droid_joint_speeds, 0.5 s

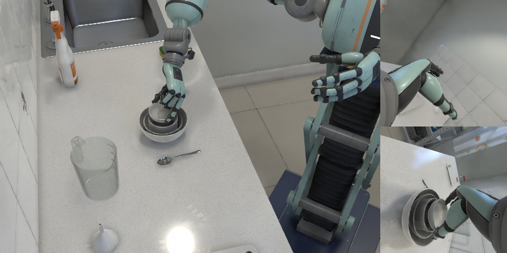R joints 36 108 -61 120 -75 11 113, 446 -484 107, 51 -31 -80, 53 85 1, 54, tips 14 -1 125, 15 91 126, 6 45 63, -11 43 56. L joints 62 13 -42 136 15 -88 119, 478 -59 437, 38 -91 -17, -92 -36 -14, 96, tips 15 12 123, 21 -106 124, 4 -106 125, -13 -107 122. Torso joints 466. Camera 1260 109 1018, -61 -37 -70, -52 86 -1

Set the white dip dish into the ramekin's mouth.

[-0.02, -0.03, -0.02, -0.02, -0.02, -0.03, -0.01, 0.59, 0.000, 0.000, 0.000, 0.000, 0.000, 0.000, 0.000, 0.000, 0.000, 0.000, 0.000, 0.000, 0.00, 0.00, 0.00, 0.00, 0.00, 0.00, 0.00, 0.00, 0.000, 0.000, 0.000, 0.000, 0.000, 0.000, 0.000, 0.000, 0.000, 0.000, 0.000, 0.000, 0.000]
